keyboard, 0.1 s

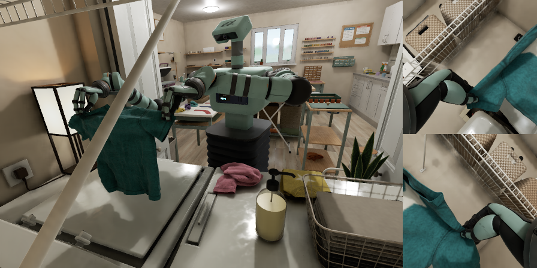R -395 133 612, -18 76 -62, -23 -65 -73, 0, tips 13 31 106, 18 41 105, 7 41 106. L -99 133 499, -34 76 -55, 43 65 63, 0, tips 13 -33 106, 19 -42 105, 3 -40 106. Base. Camera 470, -2 35 94, 100 6 0

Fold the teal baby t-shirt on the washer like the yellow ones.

R> a2 r1 s6 L> a2 r1 s6
